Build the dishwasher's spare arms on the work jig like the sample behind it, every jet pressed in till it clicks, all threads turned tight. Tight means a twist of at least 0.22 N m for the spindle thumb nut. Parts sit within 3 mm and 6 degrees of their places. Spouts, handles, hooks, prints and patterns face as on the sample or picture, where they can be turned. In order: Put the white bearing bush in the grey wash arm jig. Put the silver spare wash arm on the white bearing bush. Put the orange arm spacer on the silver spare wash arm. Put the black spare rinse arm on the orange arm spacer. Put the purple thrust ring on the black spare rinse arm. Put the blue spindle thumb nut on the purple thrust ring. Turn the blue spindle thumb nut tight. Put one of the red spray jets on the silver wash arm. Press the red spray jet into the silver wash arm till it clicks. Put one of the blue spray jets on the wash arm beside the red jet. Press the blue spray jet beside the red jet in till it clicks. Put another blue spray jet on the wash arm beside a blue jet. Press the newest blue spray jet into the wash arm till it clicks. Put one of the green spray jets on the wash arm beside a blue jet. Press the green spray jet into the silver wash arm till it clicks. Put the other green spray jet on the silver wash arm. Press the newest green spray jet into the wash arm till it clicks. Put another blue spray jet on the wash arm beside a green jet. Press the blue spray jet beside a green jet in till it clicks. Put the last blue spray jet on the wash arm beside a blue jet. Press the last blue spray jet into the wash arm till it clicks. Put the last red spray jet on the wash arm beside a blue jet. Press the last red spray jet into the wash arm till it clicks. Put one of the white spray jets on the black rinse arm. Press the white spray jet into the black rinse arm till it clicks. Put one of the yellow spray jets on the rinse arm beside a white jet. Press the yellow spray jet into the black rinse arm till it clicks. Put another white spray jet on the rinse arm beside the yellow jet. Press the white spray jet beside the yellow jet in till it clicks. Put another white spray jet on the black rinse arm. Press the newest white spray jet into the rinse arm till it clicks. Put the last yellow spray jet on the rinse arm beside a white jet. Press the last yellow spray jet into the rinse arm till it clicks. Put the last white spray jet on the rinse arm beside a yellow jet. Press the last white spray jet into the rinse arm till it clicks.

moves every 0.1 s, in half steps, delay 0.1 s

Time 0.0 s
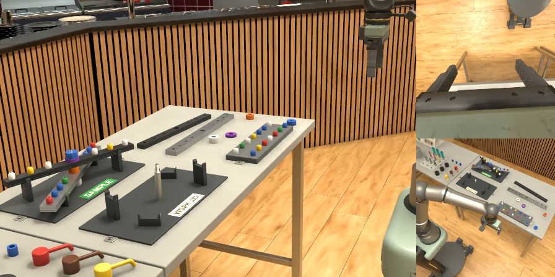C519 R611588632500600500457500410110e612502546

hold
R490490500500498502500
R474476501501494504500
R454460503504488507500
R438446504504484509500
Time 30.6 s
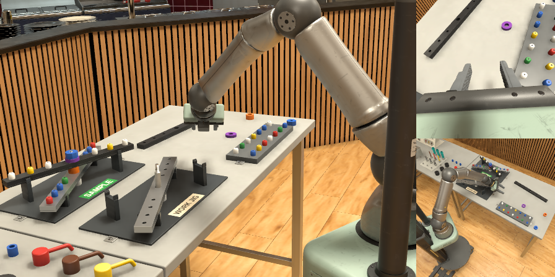C519 R496630658498561579600504499052e546539559

R538510599502498500500
R537510597502496498500
R537510597
R540510598500498500500
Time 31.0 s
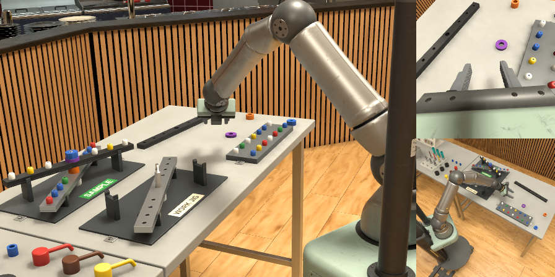C519 R503632677497561579600503501052e547545571

R538510599500498500500
R538508599500498498500
R538510599500496498500
R538510599
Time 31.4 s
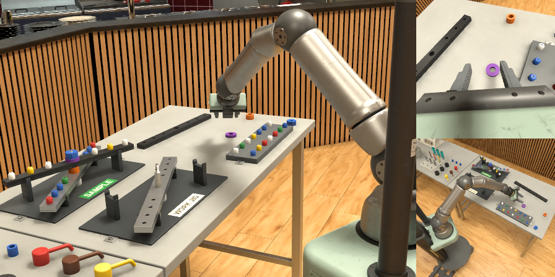C519 R512634700497561579600502502052e552553587

R538510599500498500500
R536510597500498498500
R536510597502496498500
R536510599
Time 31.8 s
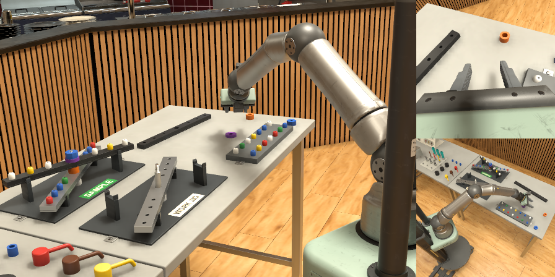C519 R520636722496562579600501504052e561565604

R536510597500496500500
R535510595
R530512582
R521522555502498500500
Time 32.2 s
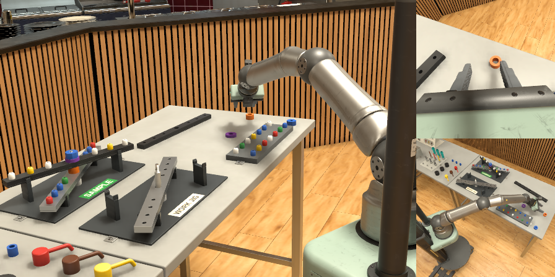C519 R529639743495562578600501506052e570588617

R512522528
R502510512
R498502502500500500500
hold
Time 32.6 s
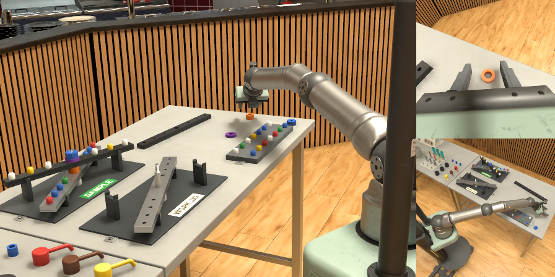C519 R531642749495561579600500507052e569597619

hold
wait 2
R498500498
hold
hold
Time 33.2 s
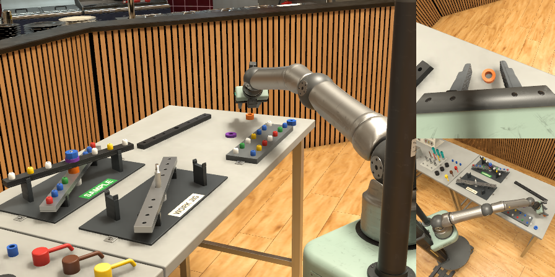C519 R531642748495561579600500507052e569596619

hold
R502516502
R505534505
R505538505
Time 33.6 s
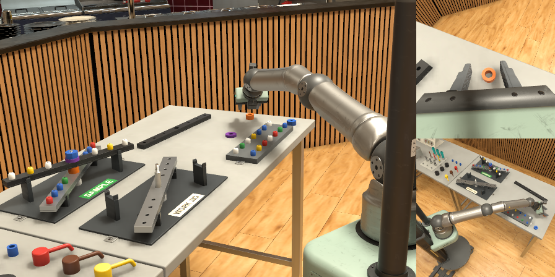C519 R531646749495562579600500507052e569599620

R504530501
R502520500
R500518500
R500512500
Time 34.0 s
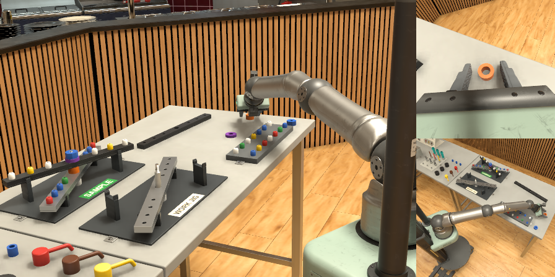C519 R532651749495561579600500507052e569601620

hold
R500500500
R500500500500500500460
R500502500500500500460
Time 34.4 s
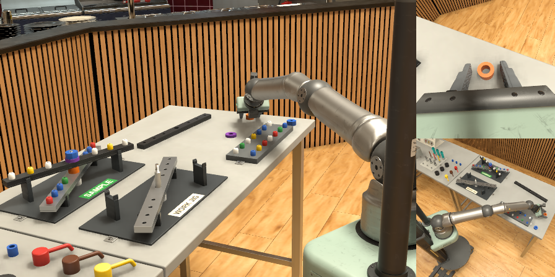C519 R532652749495561579600500507041e569601620

R500500500500500500460
hold
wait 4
R500486500
R497472496
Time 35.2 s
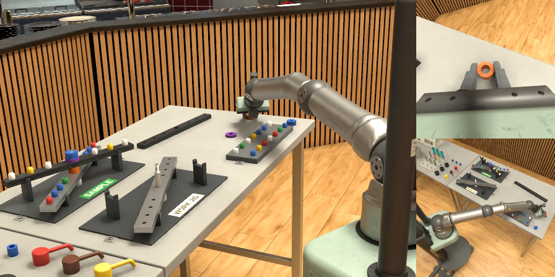C519 R532649749495561579600500507029e569601620

R490466480
R481468457
R471472428
R466482409500502498500
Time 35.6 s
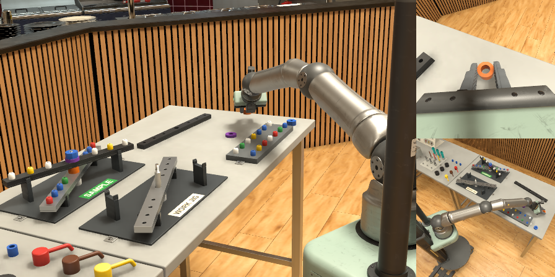C519 R528644740494561579600501507029e568582615

R462486401
R462486400498502500500
R462484401498504500500
R462484401
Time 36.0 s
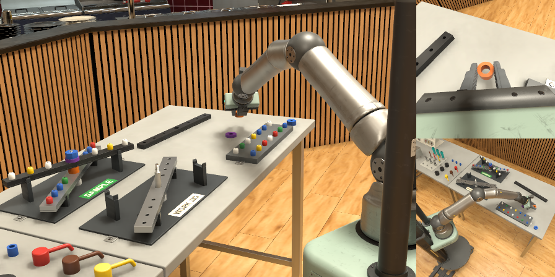C519 R518639715496561579600501505029e556563599

R460486402
R460486402
R458486400500502498500
R458486400e481460434
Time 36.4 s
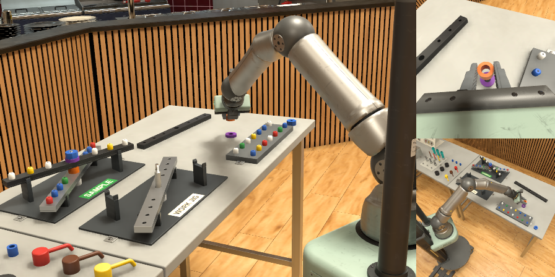C519 R511636696497561579600500504029e547552581

R458486402500502500500e490462439
R460486402498502500500e492466438
R458486402
R461484404500502498500
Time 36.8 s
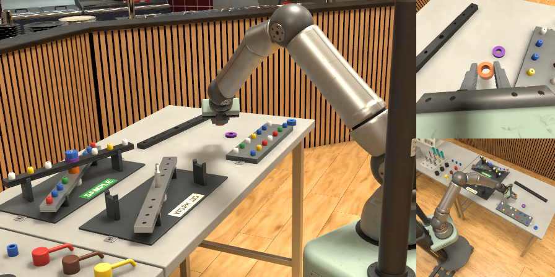C519 R502633674497562579600500503029e545544567

R460484402
R460484402500502500500
R460484402
R461486404500502500500
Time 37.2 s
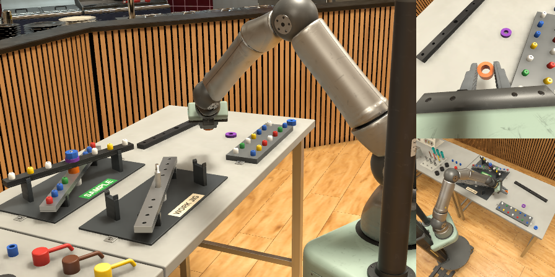C519 R492628650499561579600500502029e546538556

R461484404
R461484404
R463484403500502500500
R460486402
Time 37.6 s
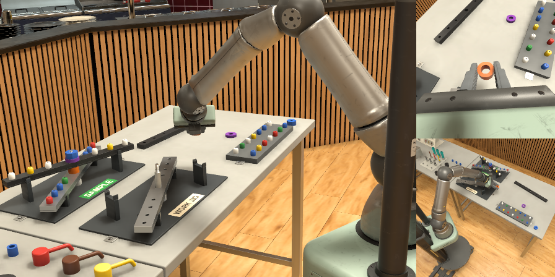C519 R484625630499561579600500501029e547535546

R460484402500502500500
R461482404
R461484404498502498500
R461484404
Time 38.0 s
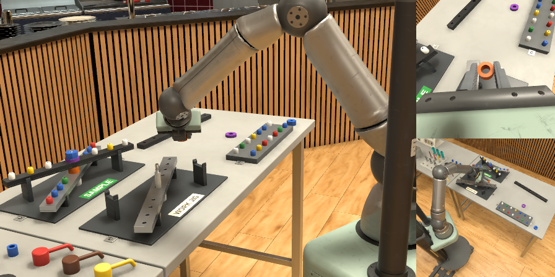C519 R474621606500562579600500499029e546534539

R460484402500502500500
R463486403
R463492407500502500500
R465502417
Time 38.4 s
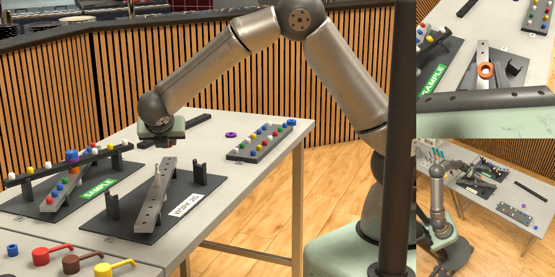C519 R466619585501562579600500498029e543536532

R477520445
R489534476
R496524493
hold
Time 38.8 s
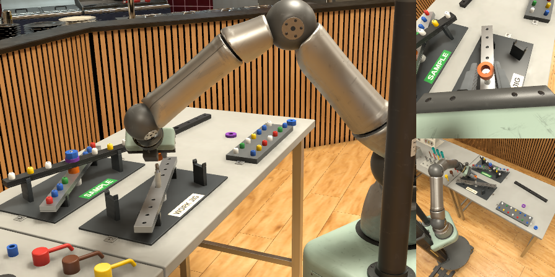C519 R464624579502562579600500498029e539539530

hold
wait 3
R500500502
hold
hold
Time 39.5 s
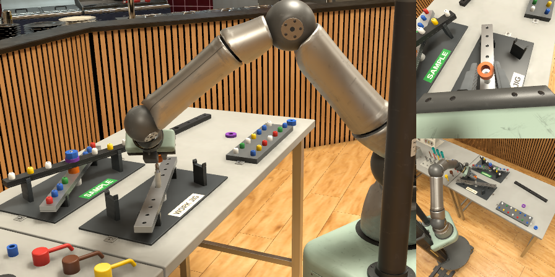C519 R464624579502562579600500498029e539539530

hold
R500512500
R500526500
R500540500
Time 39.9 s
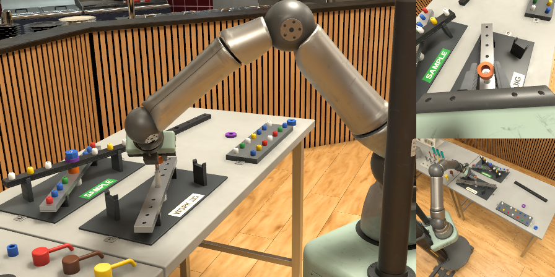C519 R464626580502562579600500498029e538540530

R500550500
R500554500
R500552498
R500540498
